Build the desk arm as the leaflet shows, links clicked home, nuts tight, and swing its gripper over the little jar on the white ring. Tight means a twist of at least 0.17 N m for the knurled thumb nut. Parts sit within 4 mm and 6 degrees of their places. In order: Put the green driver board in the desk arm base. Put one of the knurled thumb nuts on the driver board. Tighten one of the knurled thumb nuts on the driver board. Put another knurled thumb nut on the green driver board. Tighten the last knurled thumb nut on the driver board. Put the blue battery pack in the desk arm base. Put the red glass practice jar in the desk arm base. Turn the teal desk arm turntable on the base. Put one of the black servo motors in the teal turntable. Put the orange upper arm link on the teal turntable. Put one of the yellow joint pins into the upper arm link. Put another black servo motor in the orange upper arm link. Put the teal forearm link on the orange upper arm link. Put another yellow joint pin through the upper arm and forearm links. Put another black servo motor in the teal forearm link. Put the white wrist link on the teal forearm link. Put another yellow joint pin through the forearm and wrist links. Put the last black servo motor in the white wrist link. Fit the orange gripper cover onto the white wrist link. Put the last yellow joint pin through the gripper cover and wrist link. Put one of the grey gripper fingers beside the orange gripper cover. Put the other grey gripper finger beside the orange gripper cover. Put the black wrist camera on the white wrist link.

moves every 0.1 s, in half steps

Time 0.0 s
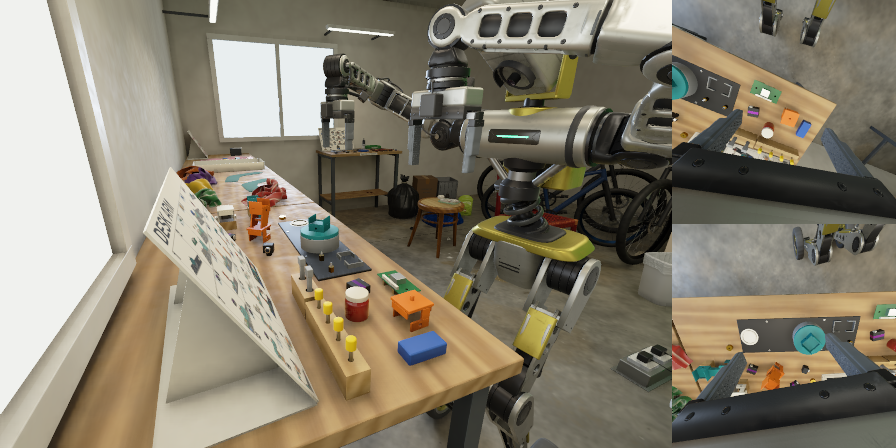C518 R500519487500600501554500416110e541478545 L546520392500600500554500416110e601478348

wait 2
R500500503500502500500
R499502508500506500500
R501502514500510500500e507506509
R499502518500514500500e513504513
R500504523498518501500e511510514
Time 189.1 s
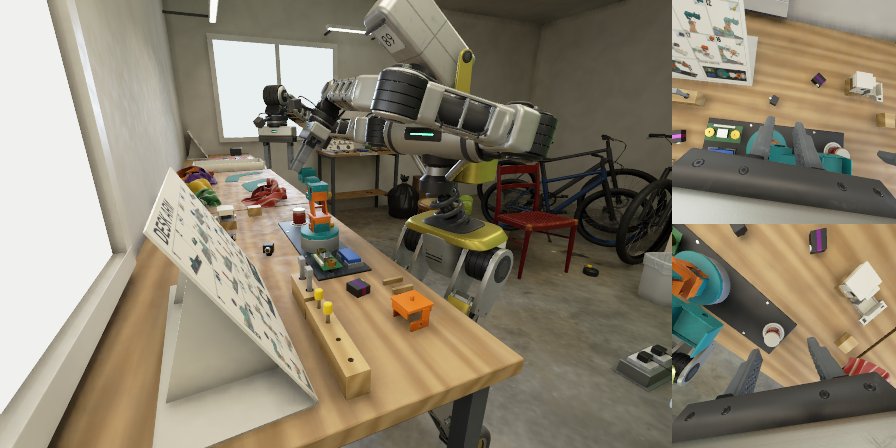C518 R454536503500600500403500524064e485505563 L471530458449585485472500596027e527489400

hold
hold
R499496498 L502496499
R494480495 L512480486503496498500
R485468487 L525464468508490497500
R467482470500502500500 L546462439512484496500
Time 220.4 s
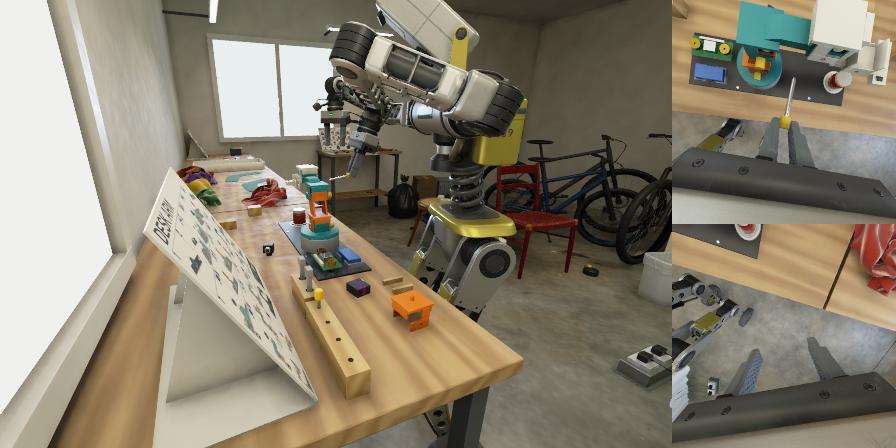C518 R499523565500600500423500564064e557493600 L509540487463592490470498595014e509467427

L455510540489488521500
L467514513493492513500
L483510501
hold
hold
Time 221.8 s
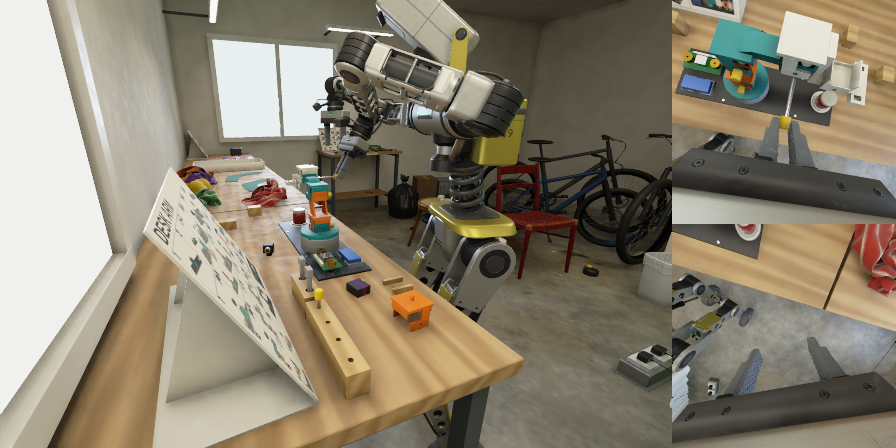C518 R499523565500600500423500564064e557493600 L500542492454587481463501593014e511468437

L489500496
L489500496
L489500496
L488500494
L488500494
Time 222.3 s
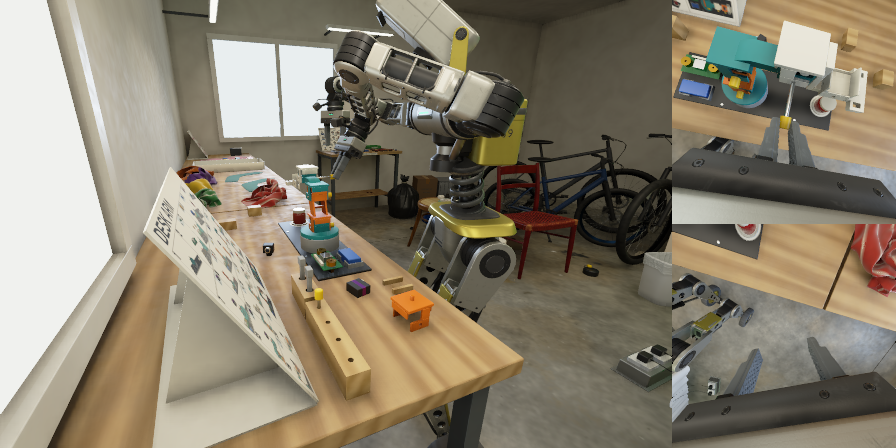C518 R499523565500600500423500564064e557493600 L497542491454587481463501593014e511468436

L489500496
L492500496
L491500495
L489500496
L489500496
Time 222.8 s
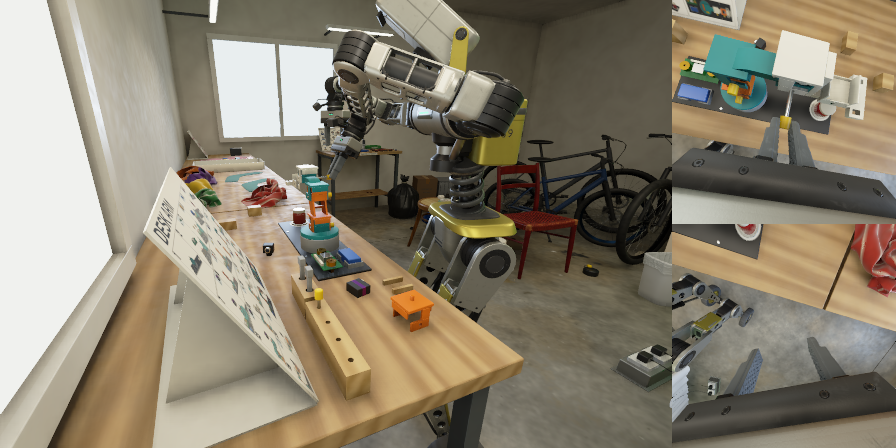C518 R499523565500600500423500564064e557493600 L494542490454587481463501593014e510468434

L489500496
L489500496
L489500496
L489500496
L489500496
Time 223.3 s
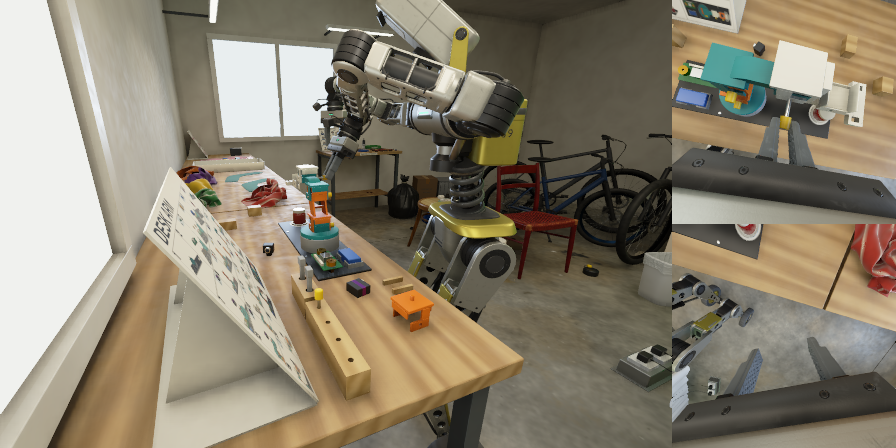C518 R499523565500600500423500564064e557493600 L492542489454587481463501593014e510468432

L489500496
L489500496
L489500496
L489500496
L492500496
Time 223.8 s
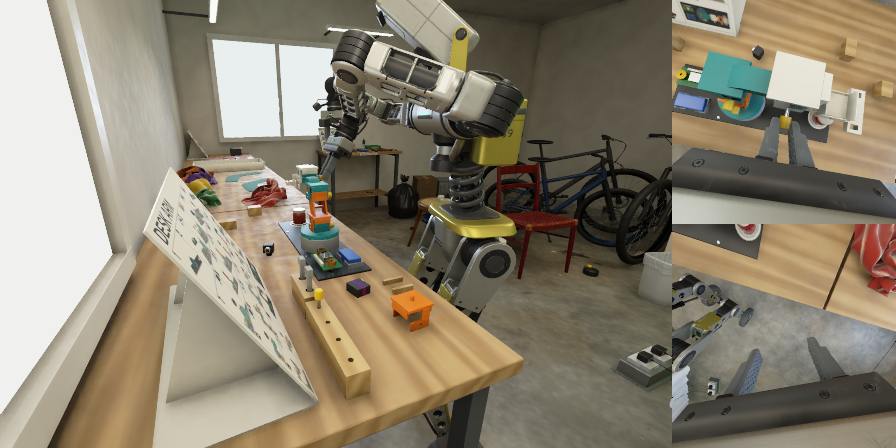C518 R499523565500600500423500564064e557493600 L489542487454587481463501593014e509468431

L492500496
L489500496
L489500496
L492500496
hold
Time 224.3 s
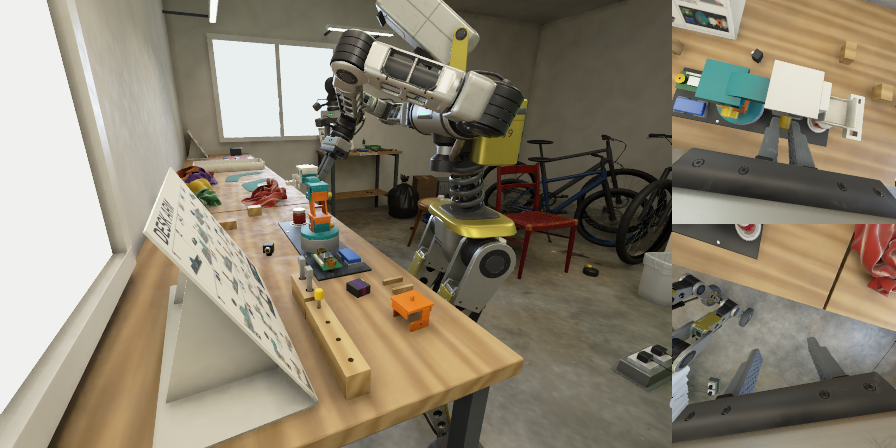C518 R499523565500600500423500564064e557493600 L486542486454587481463501593014e509469430

hold
L499500498
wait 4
L499500498500498500514
L499500498500498500512
hold
hold
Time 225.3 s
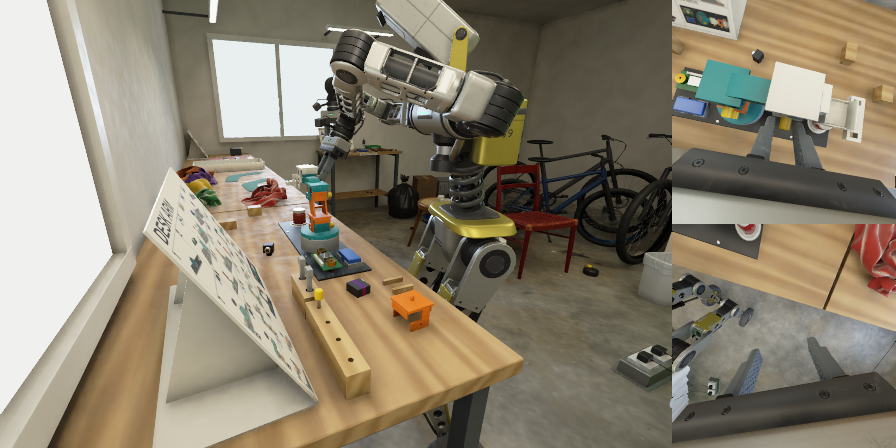C518 R499523565500600500423500564064e557493600 L486542486454587480462501593026e509469429

L504494502
L513476507500502500500
L524456504499504498500
L527448486496510495500
L529452460494516489500
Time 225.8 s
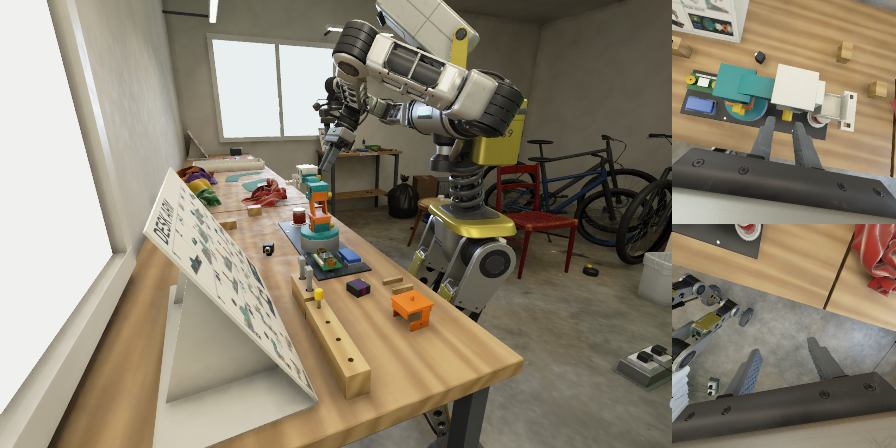C518 R499523565500600500423500564064e557493600 L490534486455587481466503594026e510464427

L529464427492524483500
L530480401491530482532
L530498388490536480500
L529516384490538477500
L527530385490540477500e526522374
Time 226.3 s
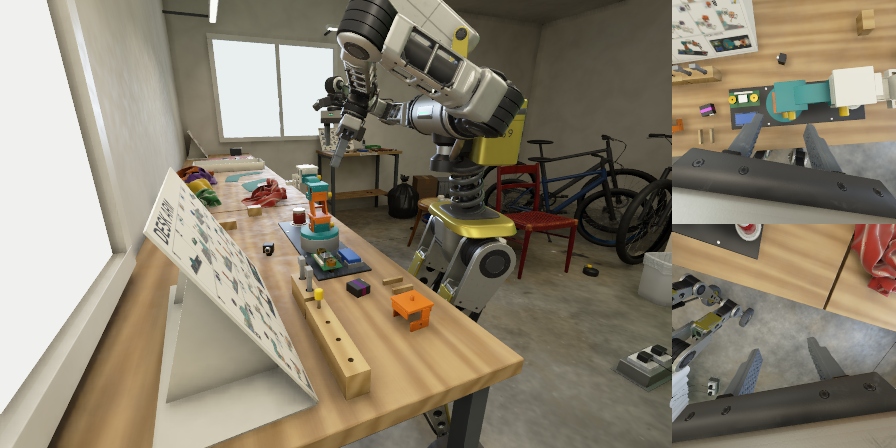C518 R499523565500600500423500564064e557493600 L498530460465593486496514599058e513462398

L526540386492542476500e537530375
L524546390492544476500
L522552392493544478500
L522556394496544478500
L521560397497544480500
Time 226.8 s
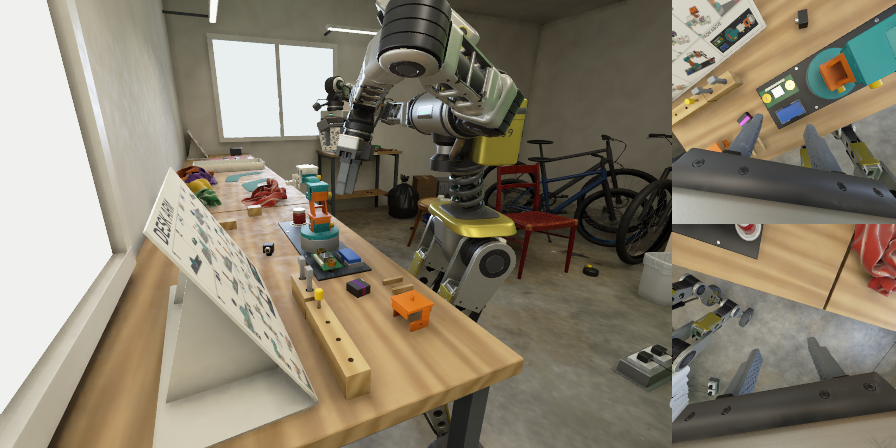C518 R499523565500600500423500564064e557492600 L504541433479597491535516592058e527474365

L521566400498544481500
L521570403499542483500e590548430
L519572407501540484500
L517576411502538486500
L516582422502534486500
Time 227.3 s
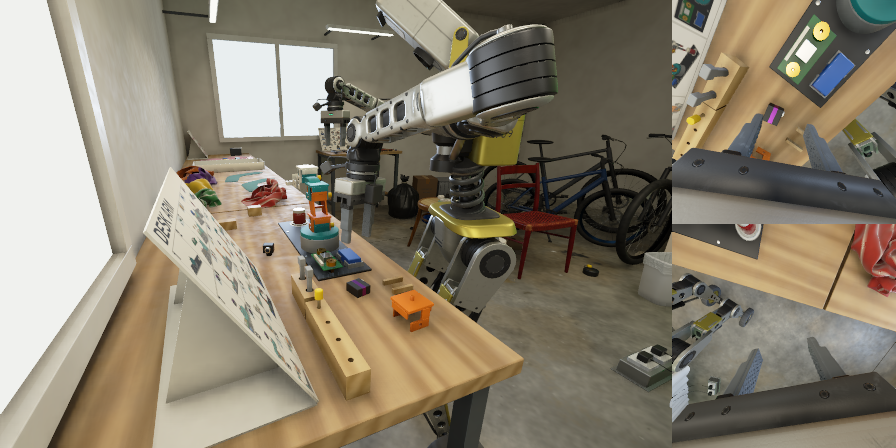C518 R499523565500600500423500564064e557493600 L509560406493600497570507571058e550489347

L512580437501528489500
L507566464502520493500
L503548485500510497500
L501524494500504500500
hold
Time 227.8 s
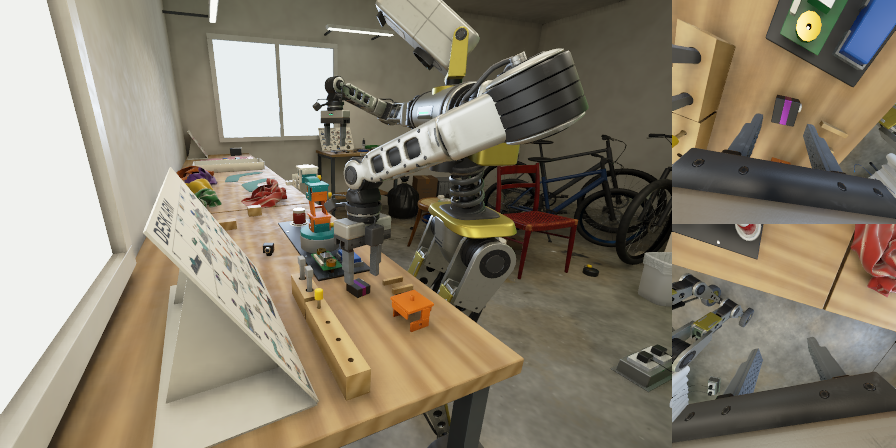C518 R499523565500600500423500564064e557493600 L512578395500600499583501556058e555494345

hold
hold
hold
L500516503
L500532503
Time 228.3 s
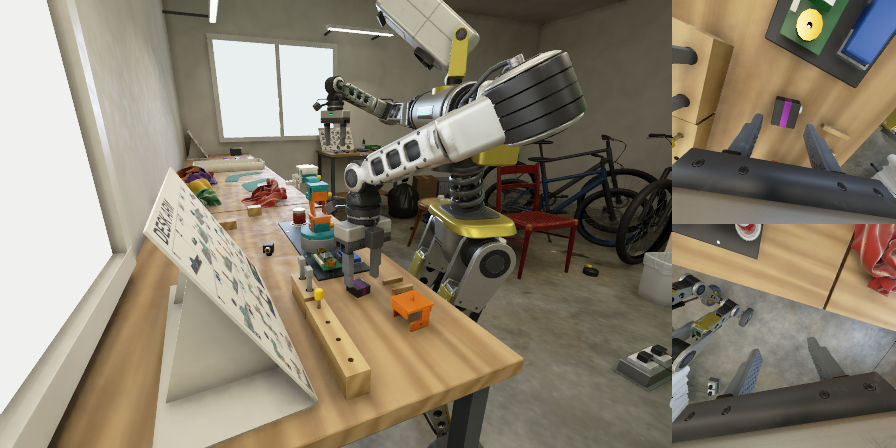C518 R499523565500600500423500564064e557493600 L512580395500600499582501557058e554494345

L500534503502498499500
L498526501
L500514500
hold
L500500500
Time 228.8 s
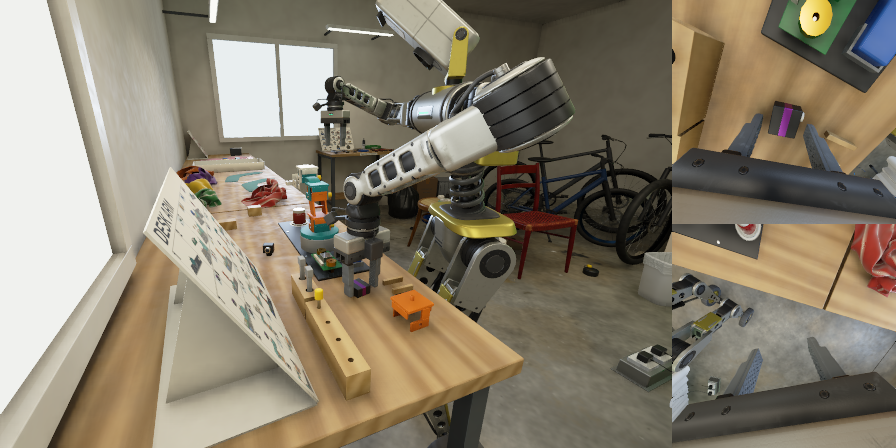C518 R499523565500600500423500564064e557493600 L512585395500600500582500557058e552496346

L500500500500500500460
L500500500500500500460
L498500501500500500460
L497500500500500500490
L499500498500500500490
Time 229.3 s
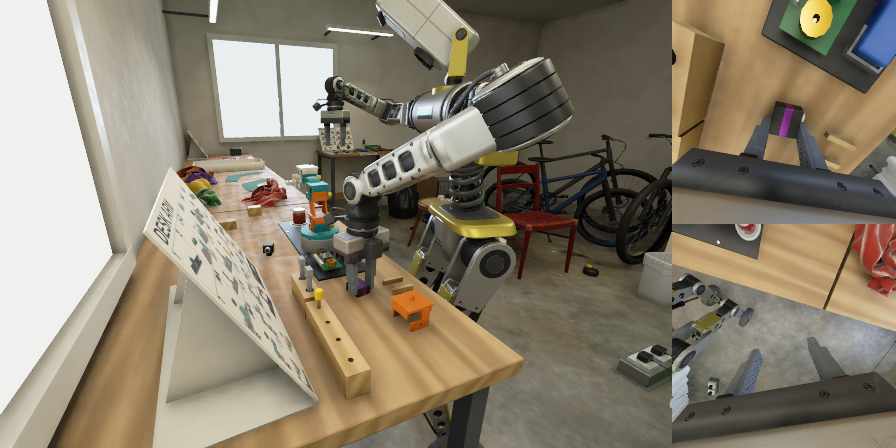C518 R499523565500600500423500564064e557493600 L512585395500600500582500557035e552496346

L500500500500500500490
hold
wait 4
L498474507
L493448518500502500500
L485430542500504500500
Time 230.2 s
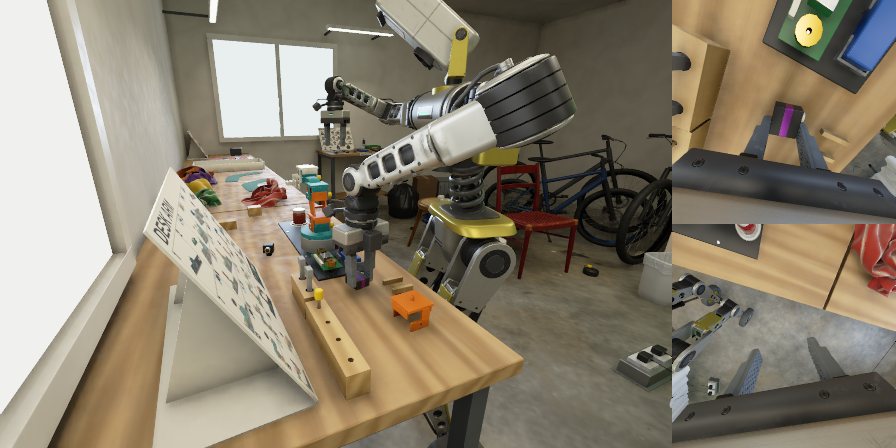C518 R499523565500600500423500564064e557493600 L511579397500600500582500557035e552495346

L473420566500504500500
L467418581499504498500
L466420587499506498500
L466422590500506500500
L466422590501506502500
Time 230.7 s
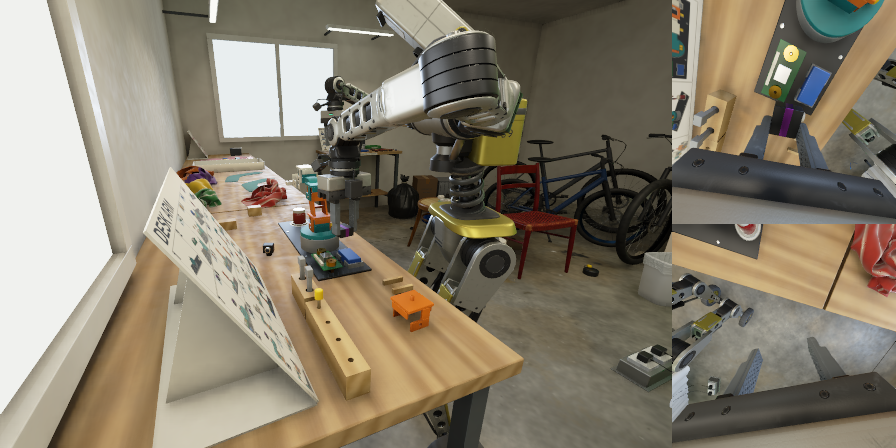C518 R499523565500600500423500564064e557493600 L503557418500600499585500553035e534486356

L466422590500506500500e432452568
L464422591500506500500
L464424591500506500500
L464426591500506500500
L463426592501506502500
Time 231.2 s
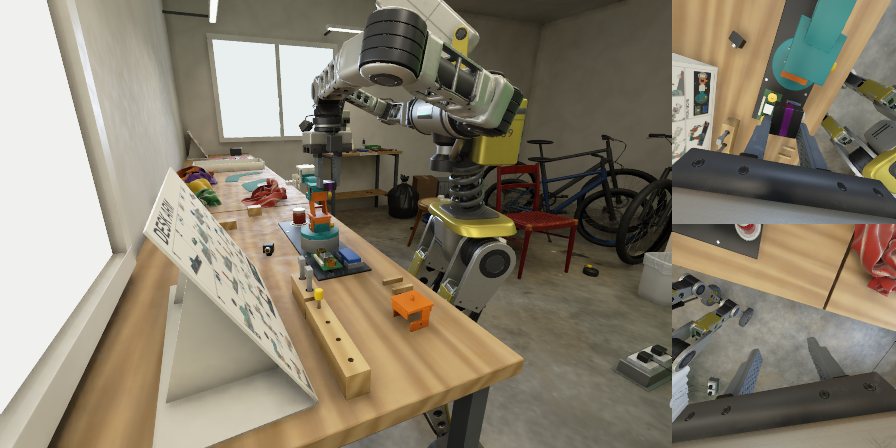C518 R499523565500600500423500564064e557492600 L493536443500600499588500548035e517474376

L463426592501506502500
L462428595501506502500
L462434598500508500500
L460440599500508500500e482472608
L460450602501506502500e490476614
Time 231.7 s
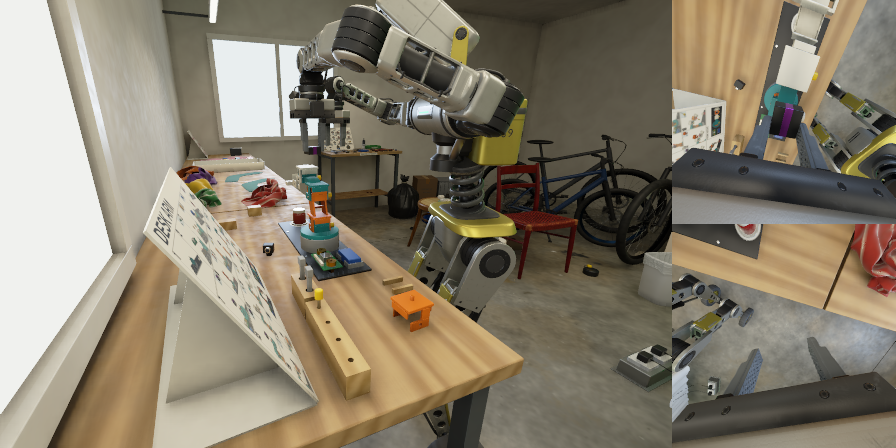C518 R499523565500600500423500564064e557492600 L483517470501600499591500542035e509466404

L460466605501506502500
L460488602501506502500
L463522587501504502500
L472552568501504502500
L477582546
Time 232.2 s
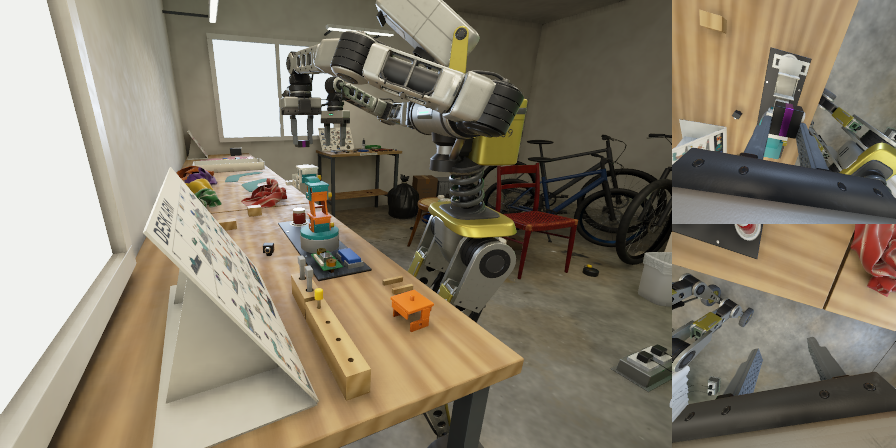C518 R499523565500600500423500564064e557492600 L474518495501600499593500537035e509470433

L484598528500502503500
L491588512
L497562502501502502500
L500532500
L499510498500500500500
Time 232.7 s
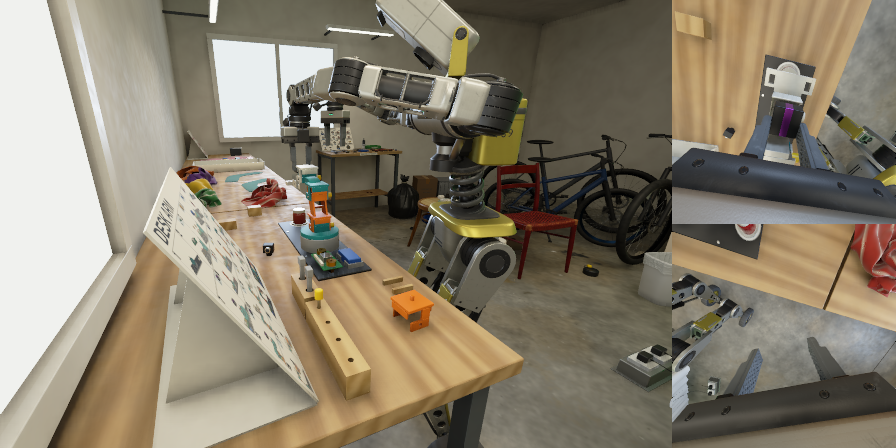C518 R499523565500600500423500564064e557492600 L472537499500600499593501536035e507479436

hold
hold
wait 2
L499502498502498499500
L496506498
L496510498
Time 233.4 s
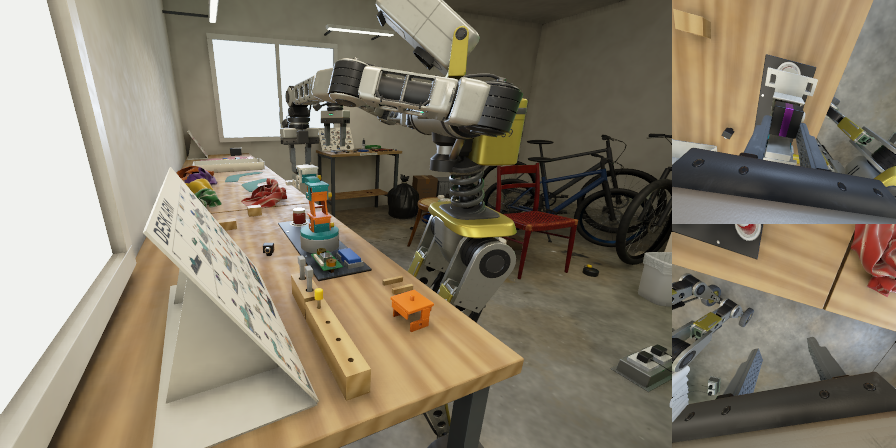C518 R499523565500600500423500564064e557492600 L471538498500600500593500537035e507480436

L500510500
L500510500
L500510500
L500510500
L500510500
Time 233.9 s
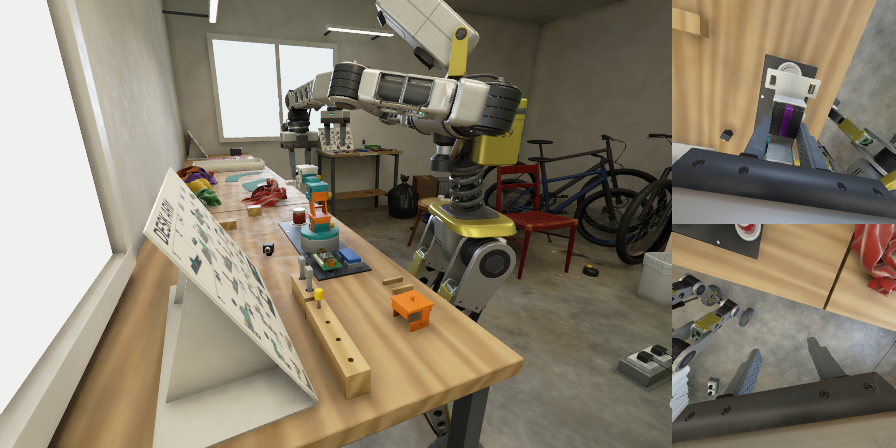C518 R499523565500600500423500564064e557492600 L471541498500600500593500537035e507482436

L500510500
L500510500
L500510500
L500508500
L500508500
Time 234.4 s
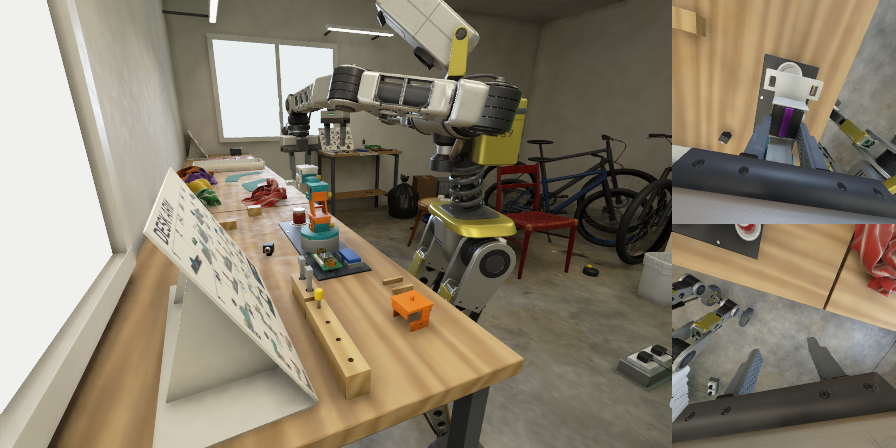C518 R499523565500600500423500564064e557492600 L471543498500600500593500537035e506483436

L500508500
hold
L500500500
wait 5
L499500498500498500514
L499500498500498500512
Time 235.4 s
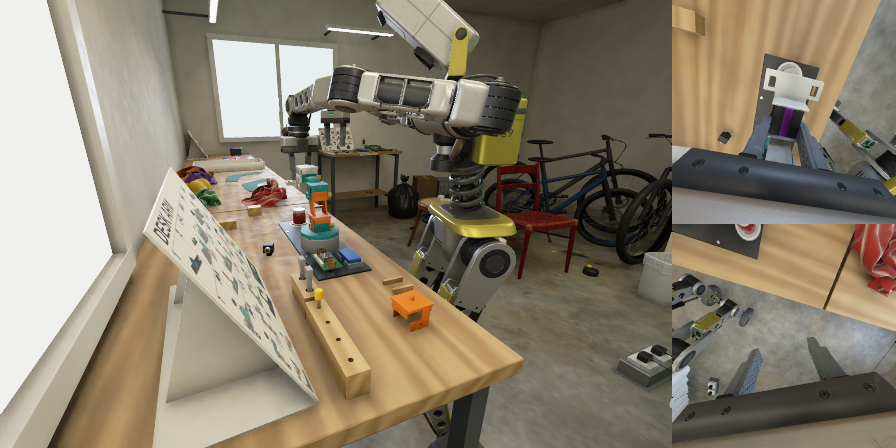C518 R499523565500600500423500564064e557492600 L471544498500600500593500537049e506483436

hold
hold
L500494500
L502470499500498500500
L504444495500494500500
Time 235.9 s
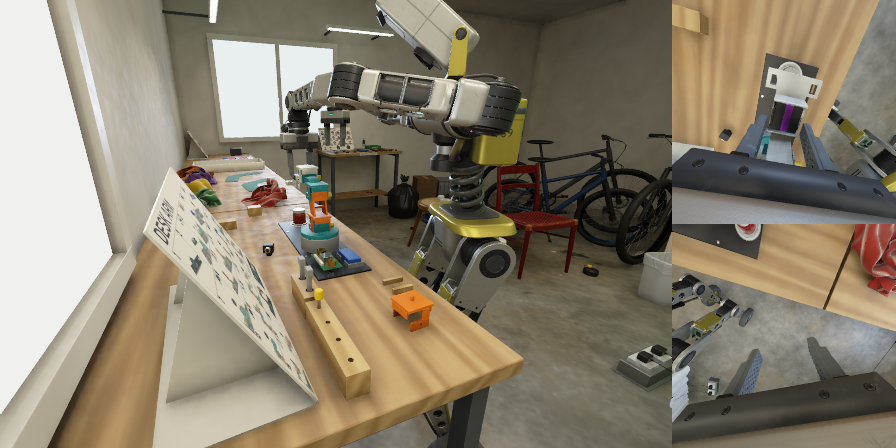C518 R499523565500600500423500564064e557492600 L471539498500600500592500539047e506482436

L513424477500488500500
L523418454500480500500
L535428427500472500500
L544446407500468500500
L551466397500466500500
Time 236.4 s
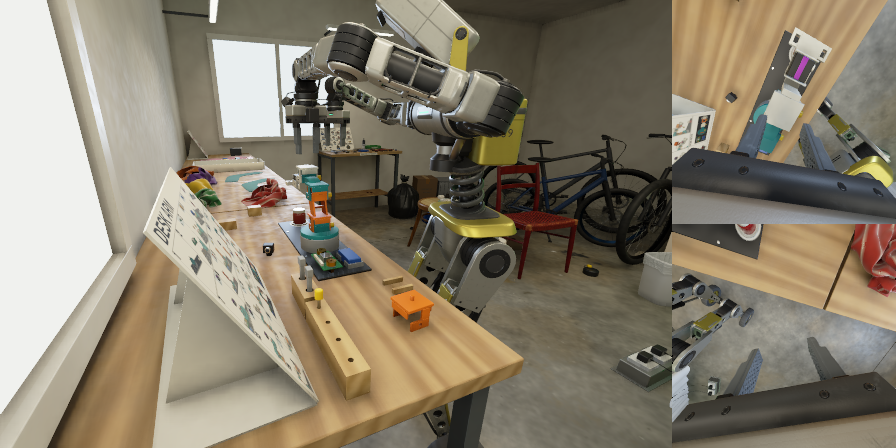C518 R499523565500600500423500564064e557492600 L480521480499600500581501559047e507469417

L553484393499464498528
L554498390499462498500
L555508389499462498500e540488385
L555516389499462498500e547494390
L555522391499460498500e552504394
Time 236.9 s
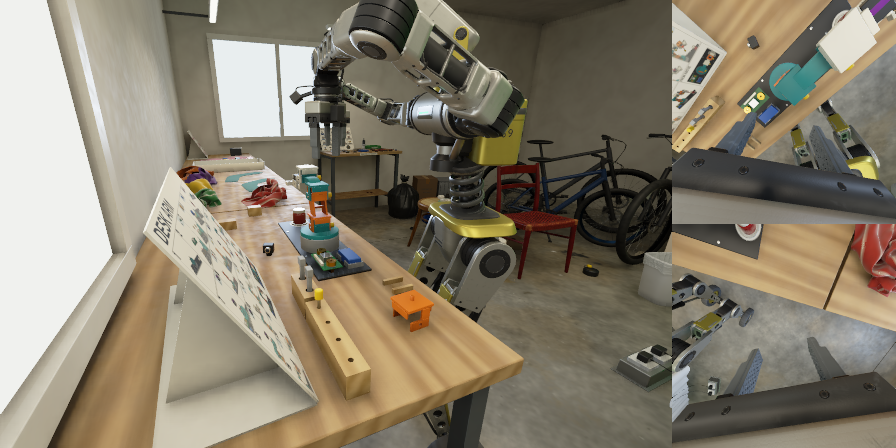C518 R499523565500600500423500564064e557493600 L494522451499600500555501583075e516464385

L553528393500458497500e560514398
L552534391500458497500e568522402
L552538394499460498500
L553540396499460498500
L551544397499460498500
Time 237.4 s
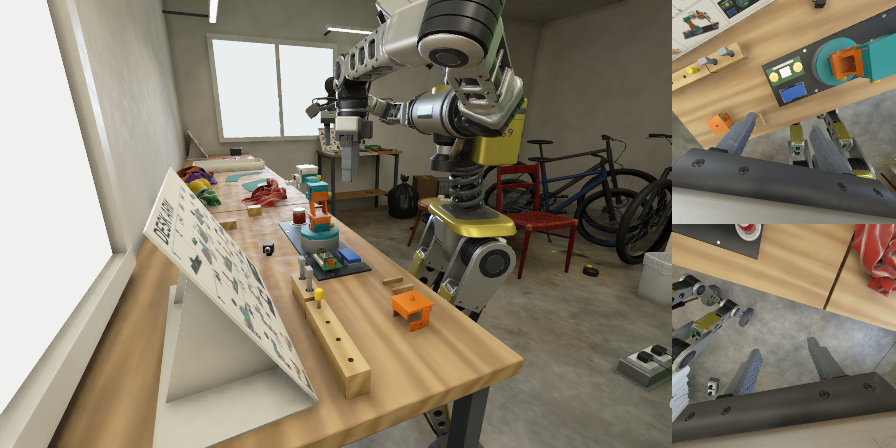C518 R499523565500600500423500564064e557492600 L509532422500600500520500598075e536471358

L551548397499460498500
L550550398499462498500
L550552398499462498500
L550556401498464501500
L548558402498466501500
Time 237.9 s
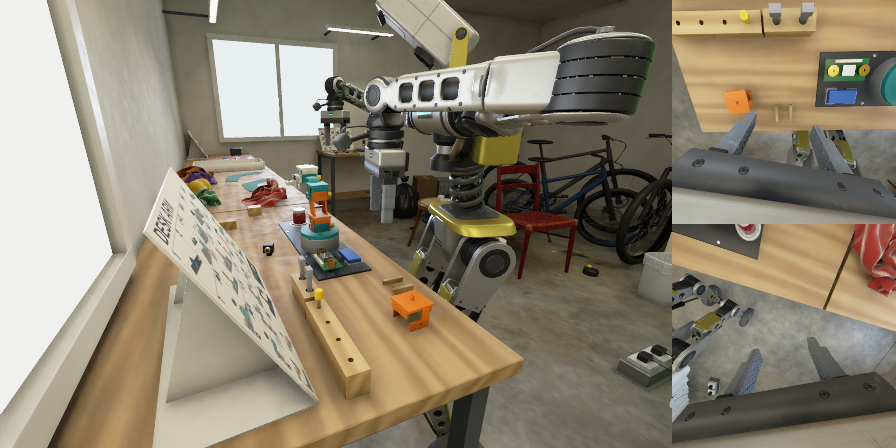C518 R499523565500600500423500564064e557492600 L522546394499600500484499599075e568490342

L548562405499466498500
L546566409499468498500e621560512
L541572415499472498500e604550520
L535572427497476500500e578532523
L524564453497482500500e545514516
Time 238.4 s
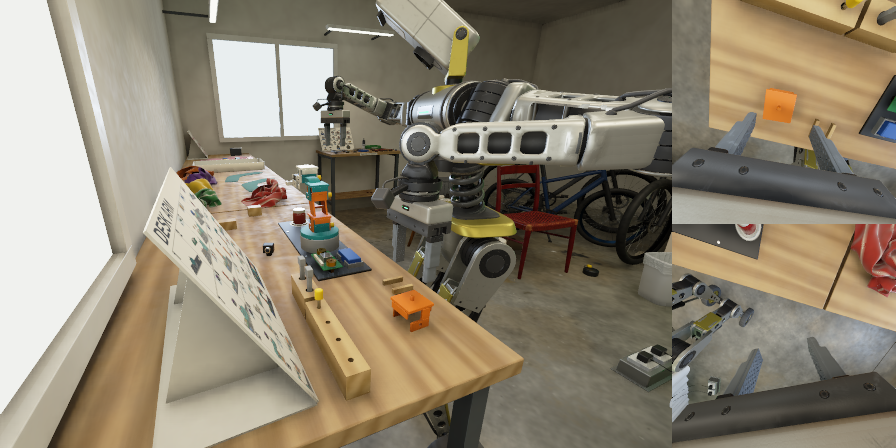C518 R499523565500600500423500564064e557492600 L533564372500600500458500591075e598504345

L511550479500490500500
L502526493500496500500
hold
hold
hold
hold
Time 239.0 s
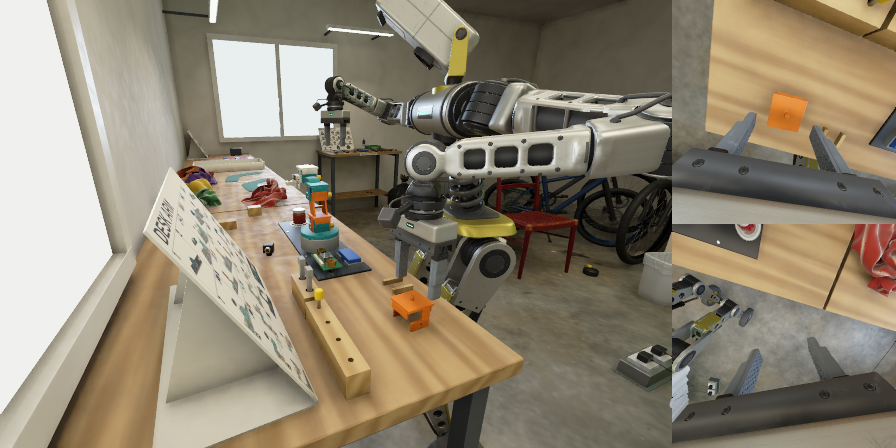C518 R499523565500600500423500564064e557492600 L534569371500600500456500590075e601504346

L498526501e486488495
L498550501e474472490
L498556501e469472489
L498546501e470478490
L498528501e481488495
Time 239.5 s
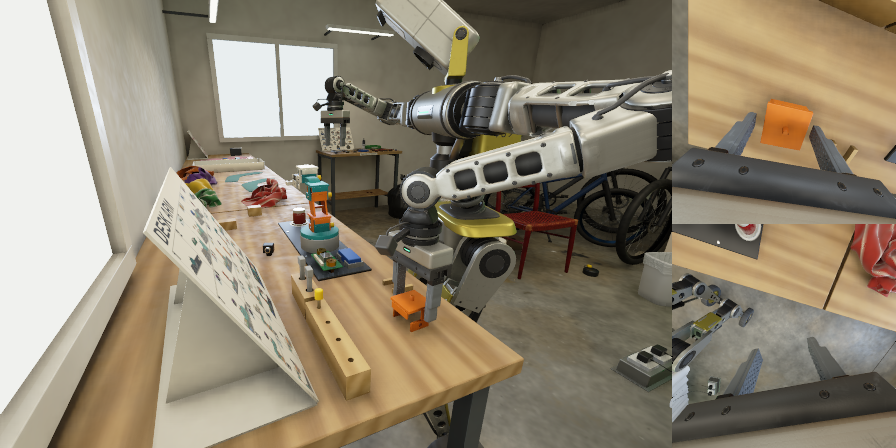C518 R499523565500600500423500564064e557492600 L533581371500600500456500590075e594499343

Le494500499
hold
L502500499500500500460
L500500500500500500460
L500500500500500500460
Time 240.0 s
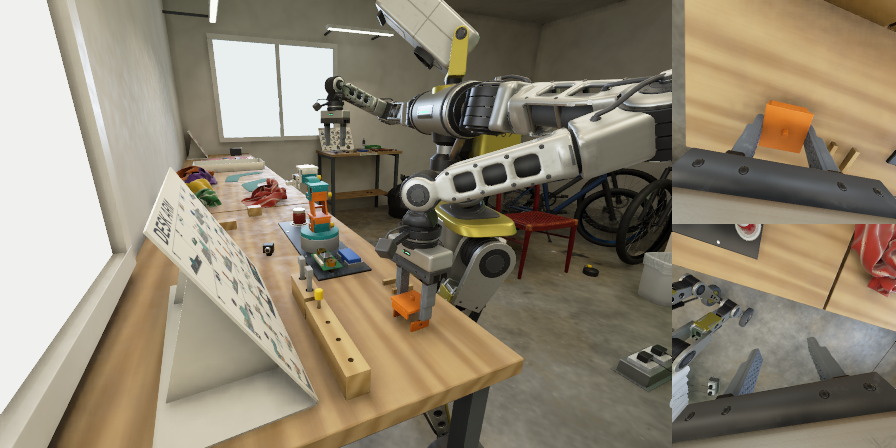C518 R499523565500600500423500564064e557492600 L533581371500600500456500590053e594499343

L500500500500500500490
L500500500500500500490
L500500500500500500490
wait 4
L492476506499502506500
L480452513500508513500
L456438529499524516500
L432434546495542516500
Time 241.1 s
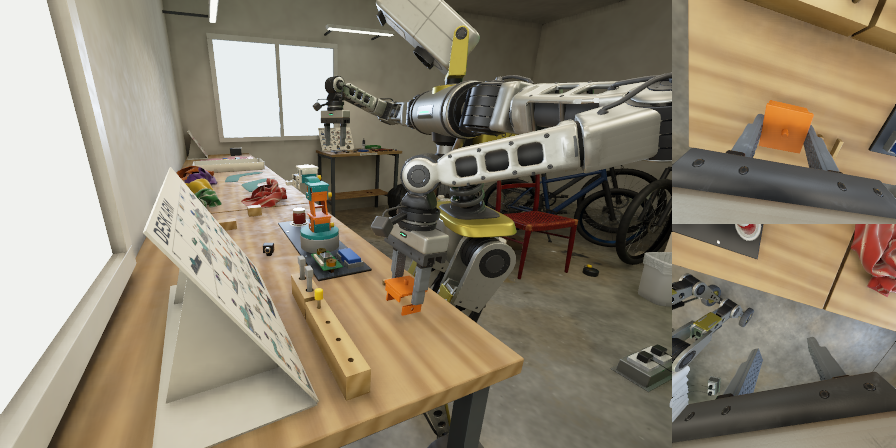C518 R499523565500600500423500564064e557492600 L528572375492600500464497593053e595499344

L417434559491552517500
L417434569491556517500
L419432575491556517500
L422432579491554517500
L426434580491552517500
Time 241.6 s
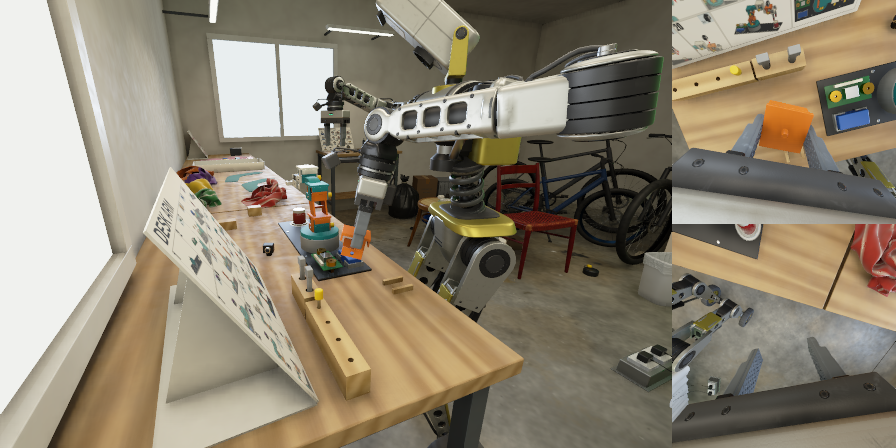C518 R499523565500600500423500564064e557492600 L506554394476597499514505599053e569493342

L429434585492548516500
L433432587494544515500
L436432590494542515500e410454537
L441434594495540514500e416450545
L445434596497536510500
